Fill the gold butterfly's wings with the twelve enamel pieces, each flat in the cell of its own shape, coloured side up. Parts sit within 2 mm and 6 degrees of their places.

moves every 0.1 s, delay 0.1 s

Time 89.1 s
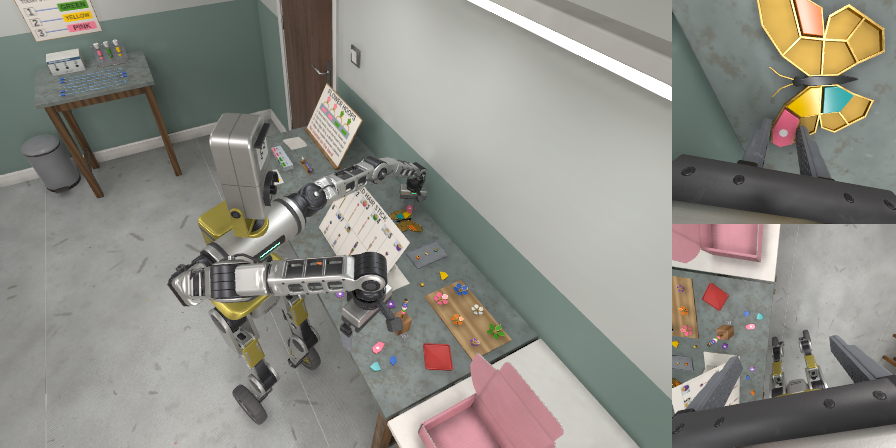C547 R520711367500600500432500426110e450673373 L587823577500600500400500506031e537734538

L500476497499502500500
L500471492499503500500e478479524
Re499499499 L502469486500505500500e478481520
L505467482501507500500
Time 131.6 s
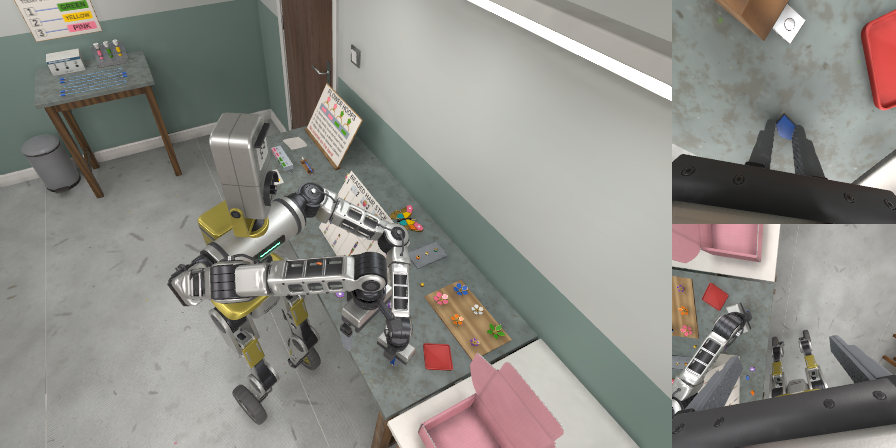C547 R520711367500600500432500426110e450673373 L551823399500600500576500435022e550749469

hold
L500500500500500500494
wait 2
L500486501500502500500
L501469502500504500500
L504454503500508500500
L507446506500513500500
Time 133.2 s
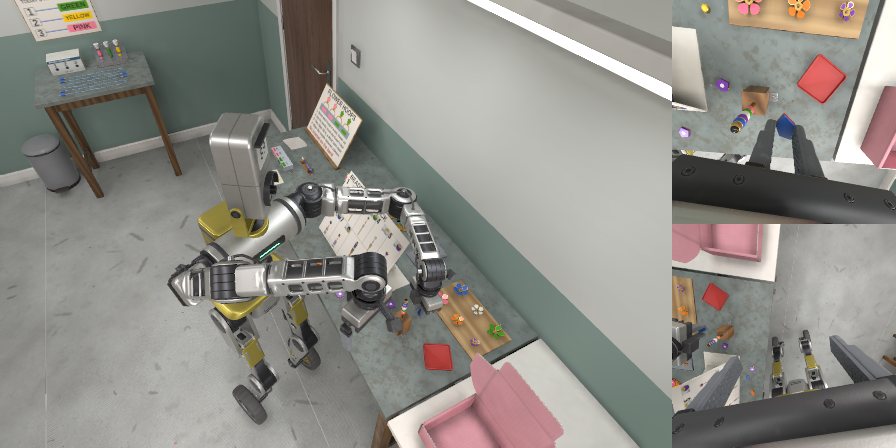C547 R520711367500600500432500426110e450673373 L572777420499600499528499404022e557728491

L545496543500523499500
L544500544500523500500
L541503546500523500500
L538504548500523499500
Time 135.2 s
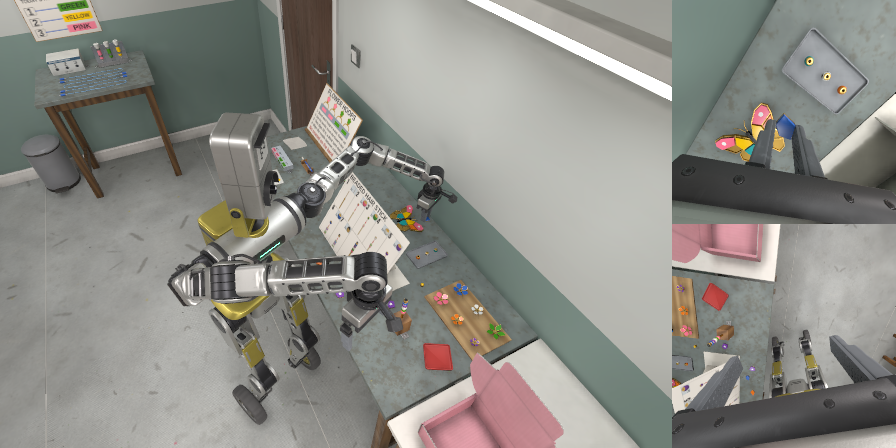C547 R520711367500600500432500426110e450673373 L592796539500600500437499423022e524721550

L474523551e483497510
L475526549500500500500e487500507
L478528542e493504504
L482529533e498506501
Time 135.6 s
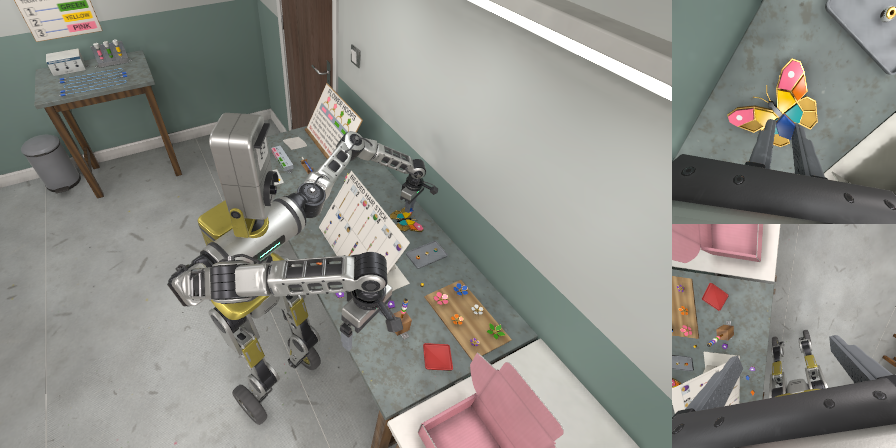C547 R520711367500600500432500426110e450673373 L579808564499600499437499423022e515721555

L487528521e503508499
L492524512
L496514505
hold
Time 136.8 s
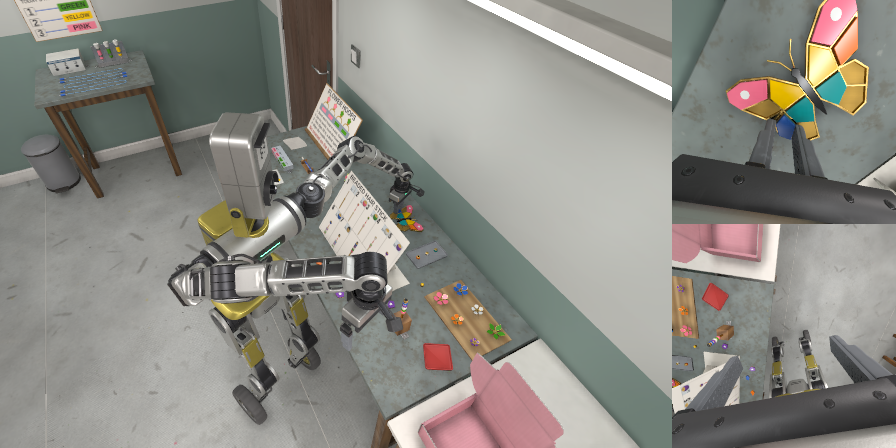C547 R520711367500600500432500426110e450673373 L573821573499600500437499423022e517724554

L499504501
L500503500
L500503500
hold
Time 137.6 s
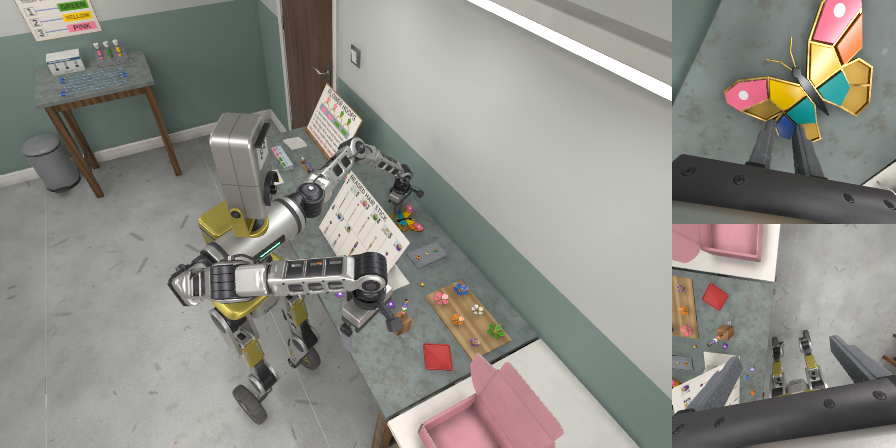C547 R520711367500600500432500426110e450673373 L572822573499600500437499423022e518725554

hold
L499501501
L499502501
hold
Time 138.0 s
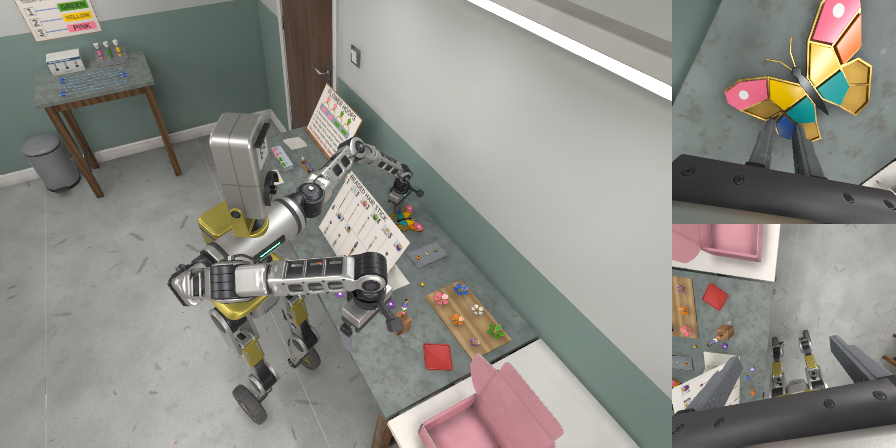C547 R520711367500600500432500426110e450673373 L572822573500600499437499423022e518725554

hold
hold
L499501501500500500510
L499501501500500500505
hold
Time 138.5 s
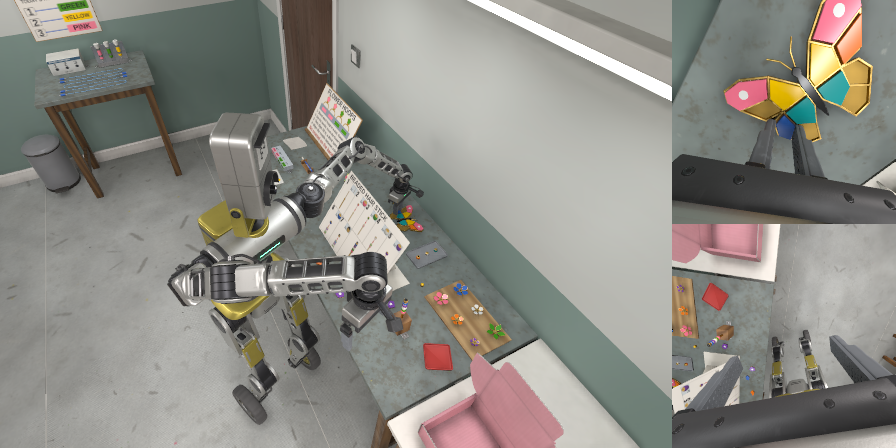C547 R520711367500600500432500426110e450673373 L572823573500600499437499423030e518725554

L501500499
hold
hold
hold
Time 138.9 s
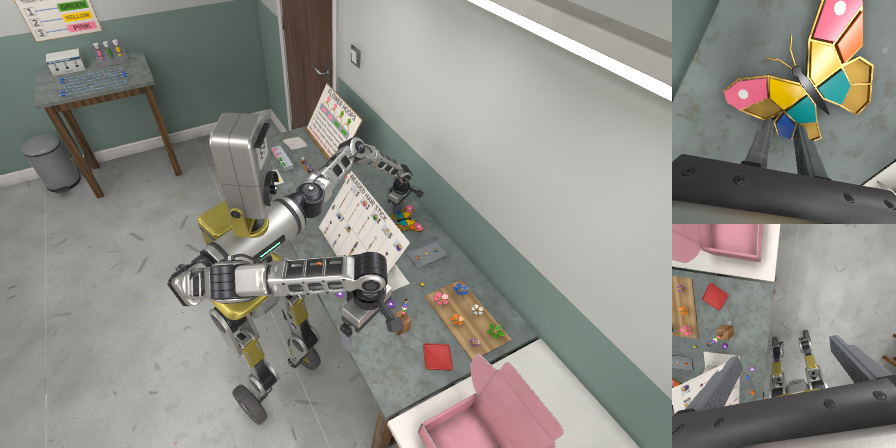C547 R520711367500600500432500426110e450673373 L572823573500600499437499423027e518725554

L501488495
L503475487
L505469472
L508470457e490487504
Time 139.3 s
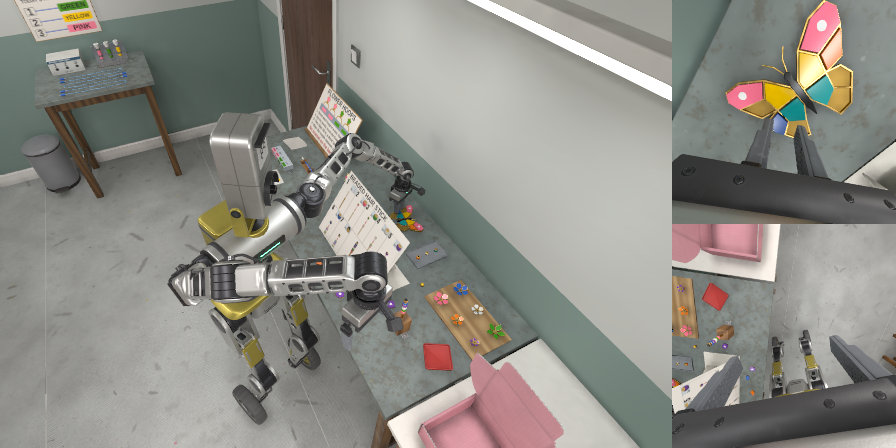C547 R520711367500600500432500426110e450673373 L573816569500600500437499423027e515722555

L510473449e497491501
L512476445e503495498
L511478443e508499496
L511480442
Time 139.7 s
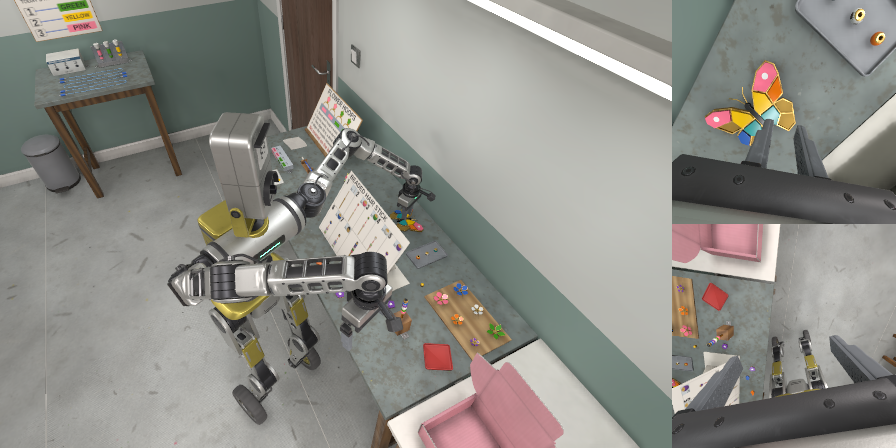C547 R520711367500600500432500426110e450673373 L579802543500600500437500423027e514717555

L512482442
L512482442
L511483442
L511484441
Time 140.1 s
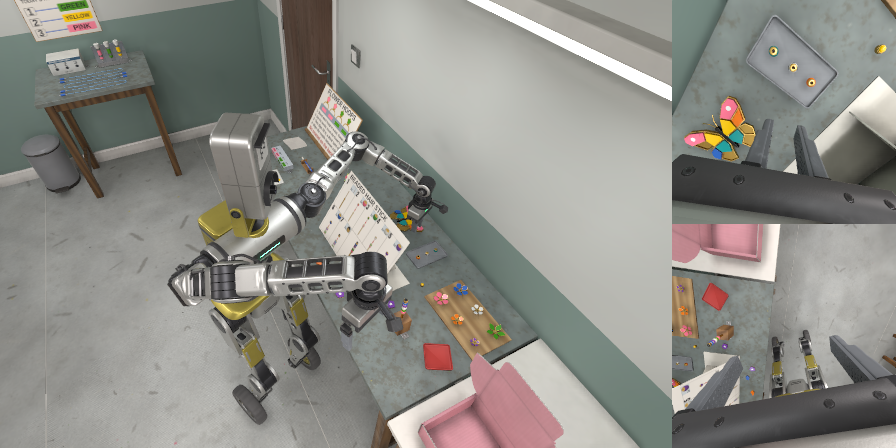C547 R520711367500600500432500426110e450673373 L584795520500600500437500423027e521718552

L511484441
L510484441500499500500
L507484441
L505483441
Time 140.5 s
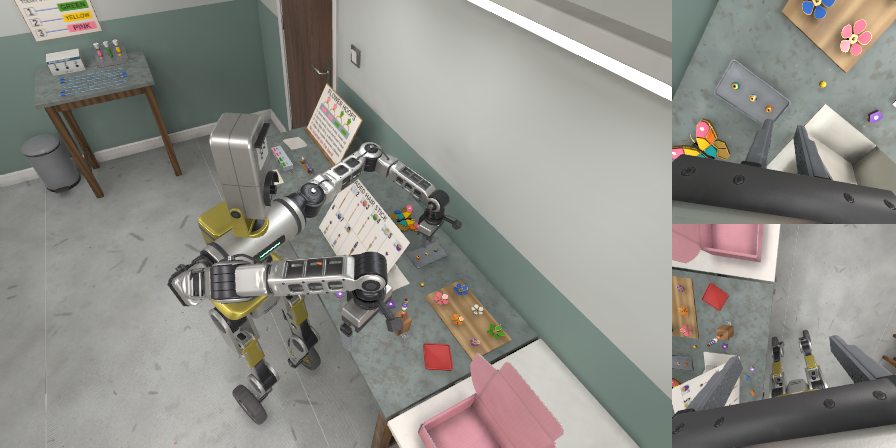C547 R520711367500600500432500426110e450673373 L589788494500600500437500422027e533723543

L501483441
L496483441e525504466
L490482442
L484480444
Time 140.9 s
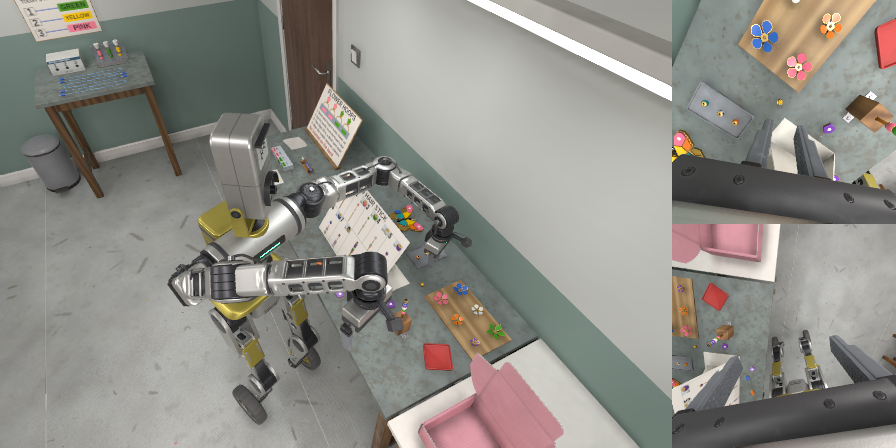C547 R520711367500600500432500426110e450673373 L589780468500600500438500422027e545727528

L475482448
L468482453
L460483460
L453484466
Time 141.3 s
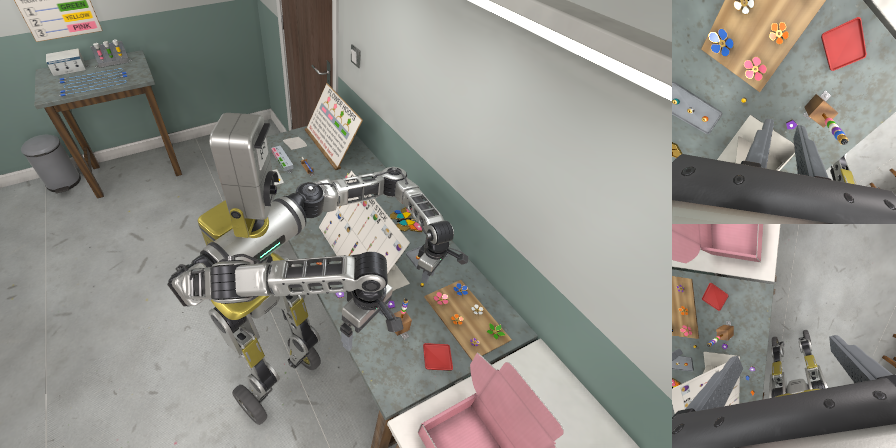C547 R520711367500600500432500426110e450673373 L577772445500600500438500422027e552727514

L447486474
L443487481
L441488488
L440489491500499500500e504494484
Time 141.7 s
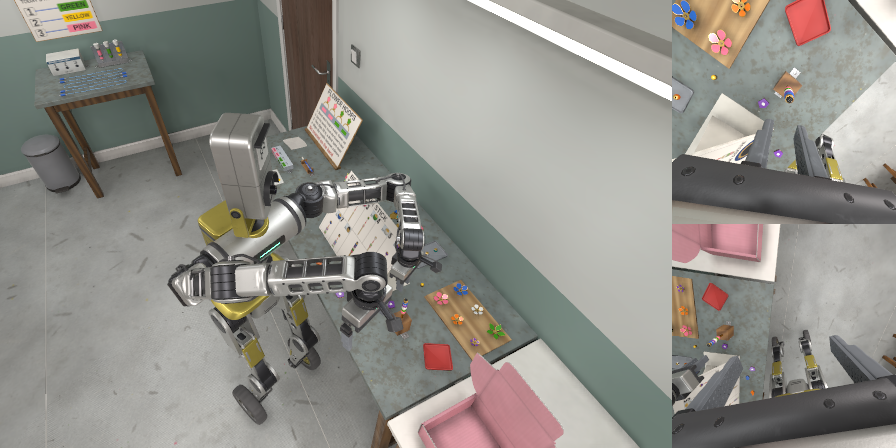C547 R520711367500600500432500426110e451673373 L553766434500600499437500422027e555727506

L439491493e504493478
L439492493e504494470
L439492494e502493464
L439493494e500484460
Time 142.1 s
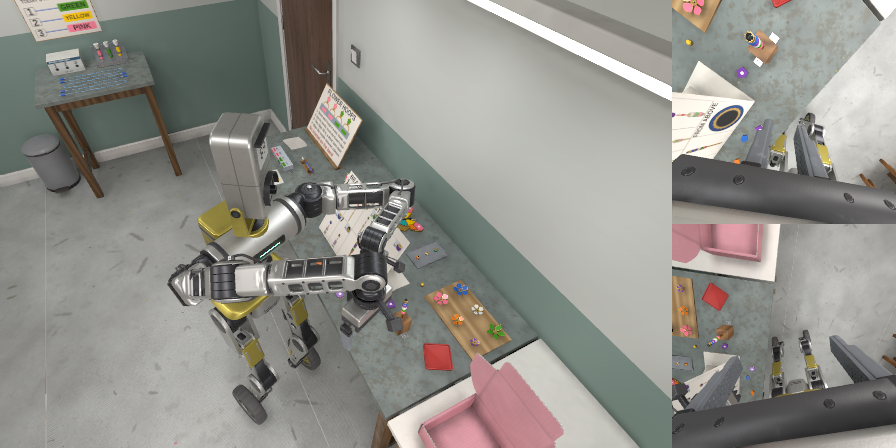C547 R520711367500600500432500426110e450673373 L526761431501600499438500422027e557724496

L444496494e497480459
L452499495e495485461
L466506496
L480512498
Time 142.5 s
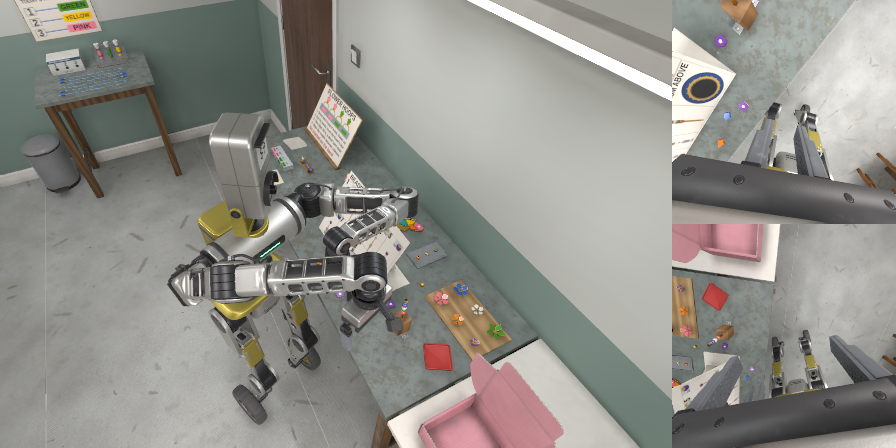C547 R520711367500600500432500426110e450673373 L503760428501600499438500422027e556717478

L491509499
hold
hold
hold
B499500496
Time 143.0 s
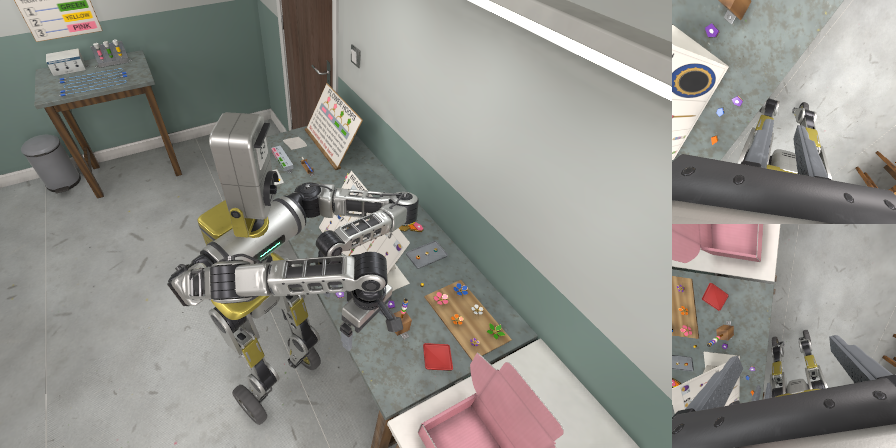C547 R520711367500600500432500426110e450673373 L500763427500600499438500421027e555718473

B499500484
B500500467
R499500499 B501500451
R499500498 B500500441
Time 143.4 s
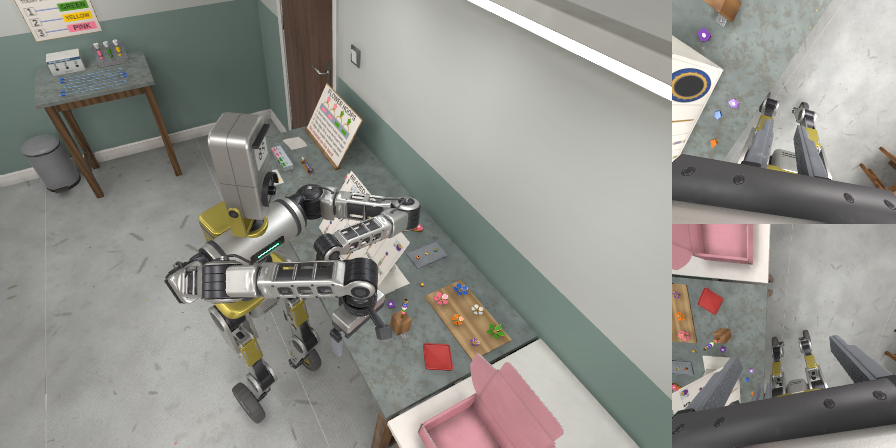C547 R514711361500600500427500431110e446673372 L498763423500600499433499426027e556718467

R499500499 B500500437
L499500500 B500500437
B500500443
B500500454
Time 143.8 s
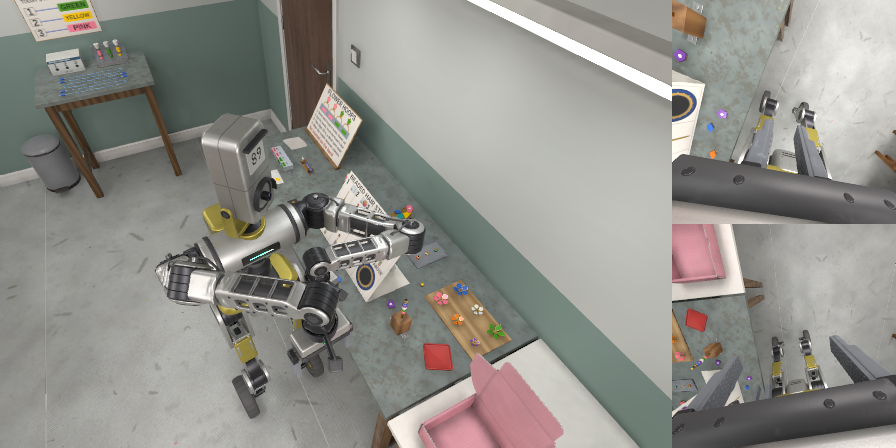C547 R494711348500600500415500447110e430673372 L490763412500600499420500440027e556718444

B500500468
R501500501 L501500501 B500500485
R502500501 B494500497
B483500501
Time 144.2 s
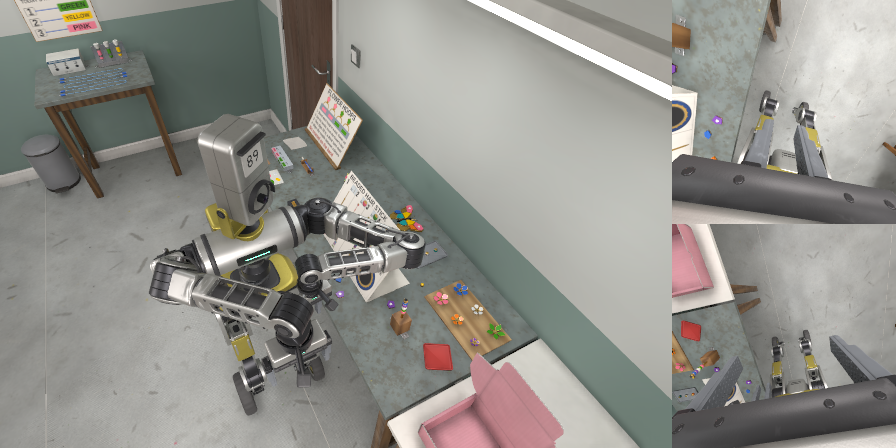C547 R485711343500600500411500454110e421673373 L486763407500600500415500447027e554718431

B470500501
B458500500
B449500499
B443500499
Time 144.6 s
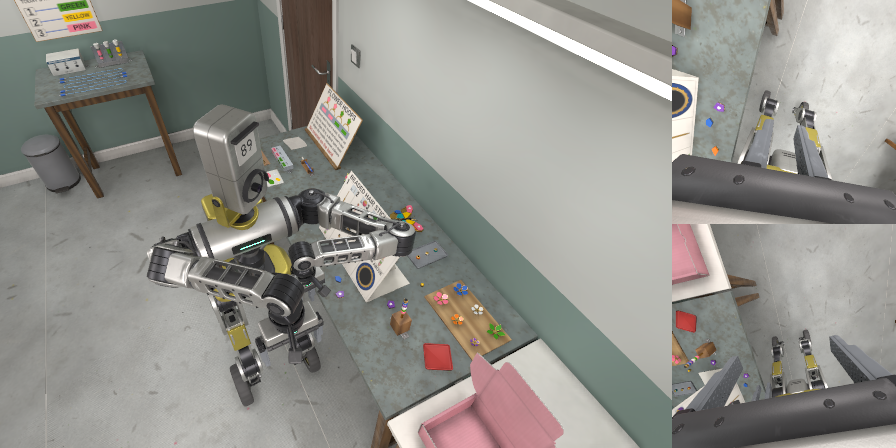C547 R479711357500600500411500454110e416673383 L480763421500600500415500447027e549718442

B440500500
B440500500
B444500499
B452500499
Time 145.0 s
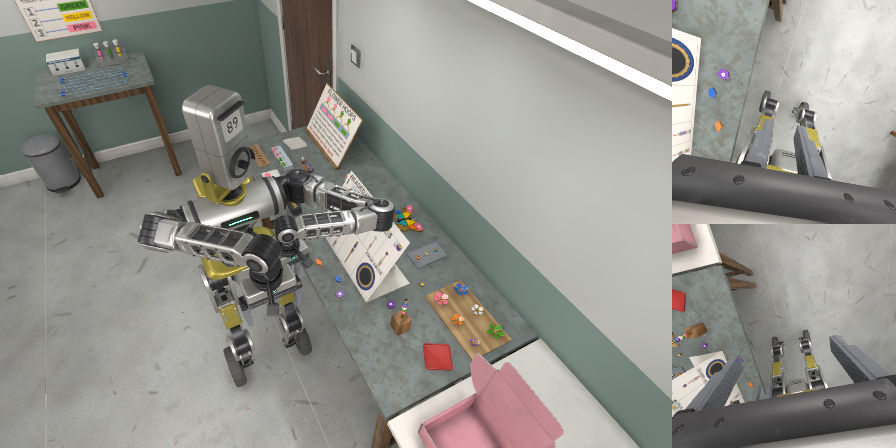C547 R466711380500600500411500454110e404673407 L467763444500600499415500447027e536718465

B462500500
B474500500
B487500500
B497500504
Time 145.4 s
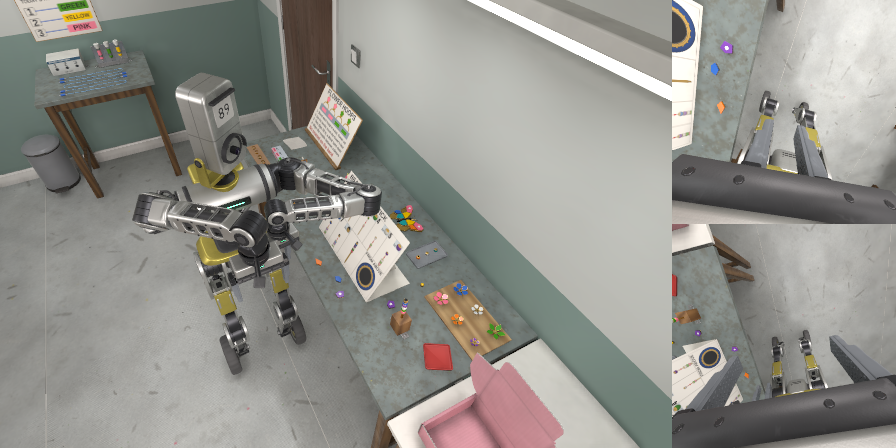C547 R459711394500600500411500454110e395673422 L460763458500600499415500447027e528718481

B501500516
B501500532
L501500502 B500500546
R501500502 B499500557
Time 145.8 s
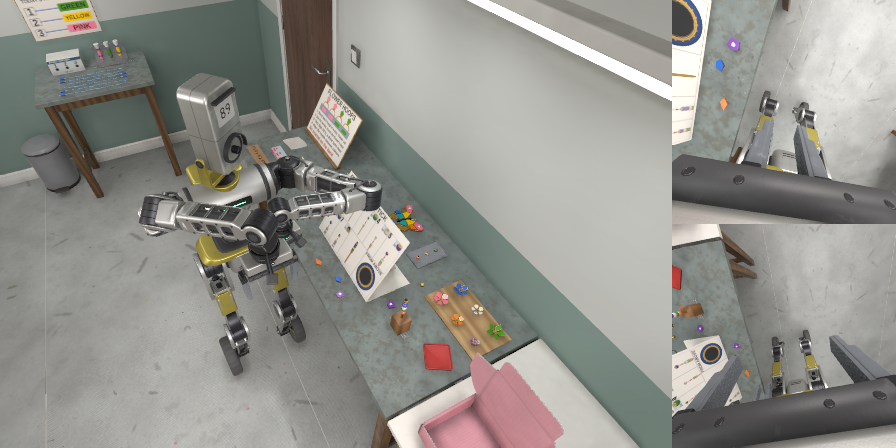C547 R466711397500600500415500448110e399673422 L463763461500600499419500441027e529718487

R501500501 B499500565
B500500569
B500500568
B500500563
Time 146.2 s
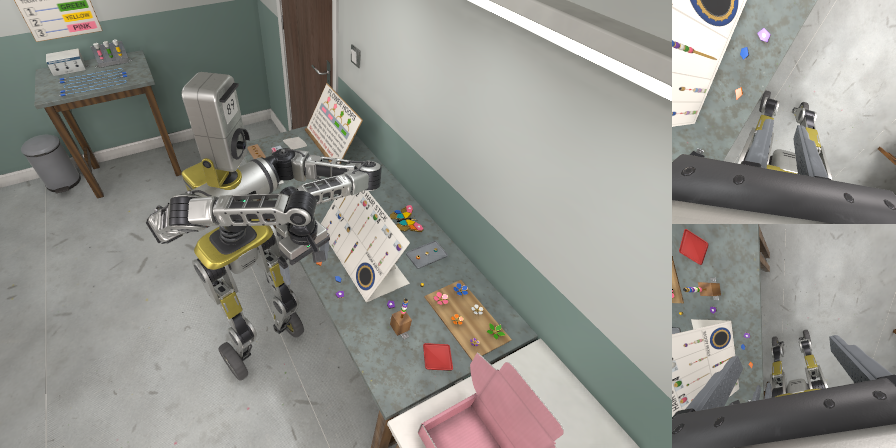C547 R487711411500600500427500432110e416673422 L471763473500600499432500426027e530718511

R500500500 B500500555
B500500544
R500500499 B500500530
B500500515
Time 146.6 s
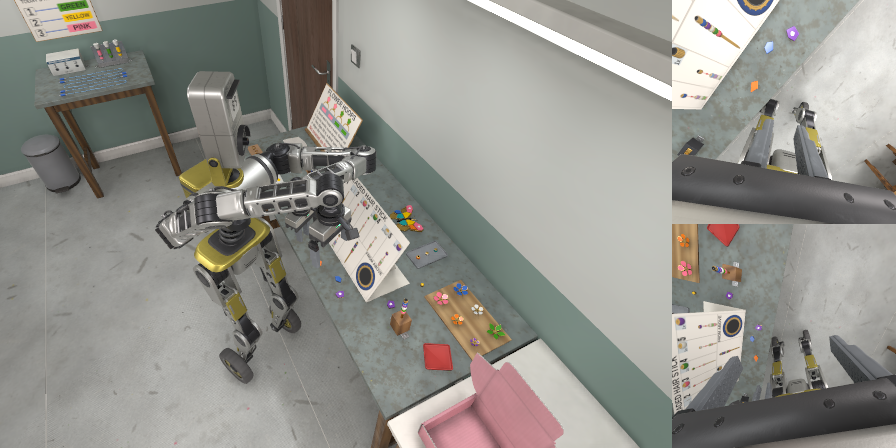C547 R502711426500600500439500421110e432673425 L476763484500600499445499416027e527718534

R498500498
L500500499
hold
L500500500
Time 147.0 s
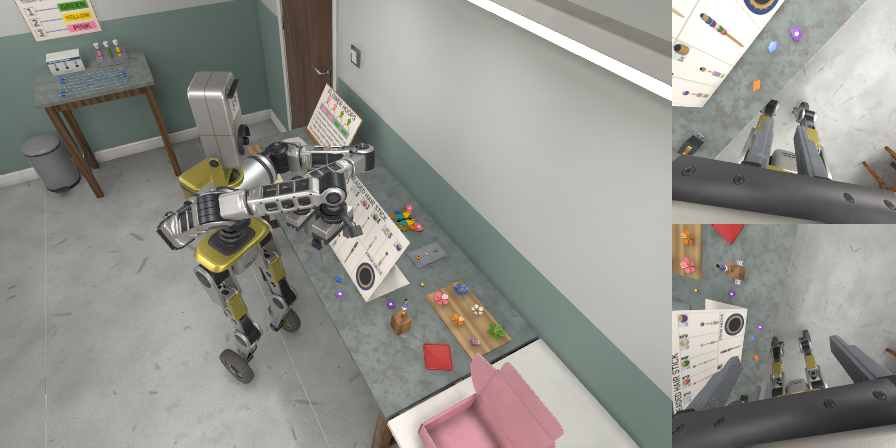C547 R502711425500600500440500420110e432673425 L476763484500600499446500416027e527718535

hold
hold
R492500491500501500500
R482500481500502500500
R471499469500504500500
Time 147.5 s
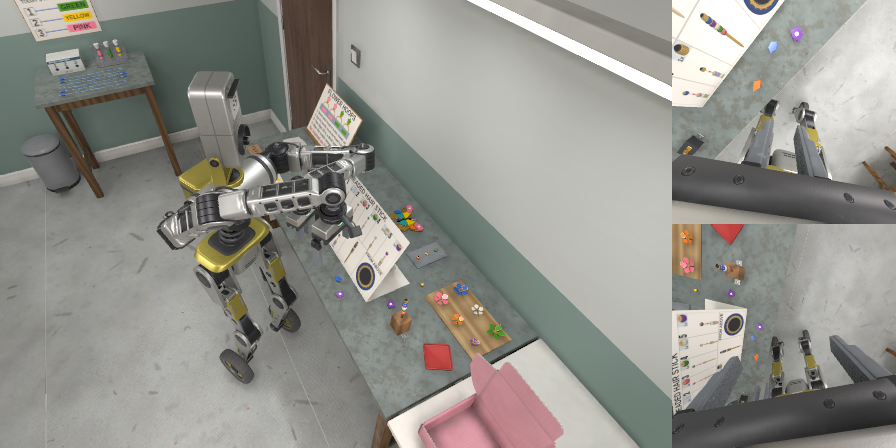C547 R501711424500600500439500421110e430673423 L476763484500600499446499416027e527718535

R464499462500506500500e463492475
R460500458500507500500e459494475
R459500458500507500500e460498476
R462500461500506500500e466506475
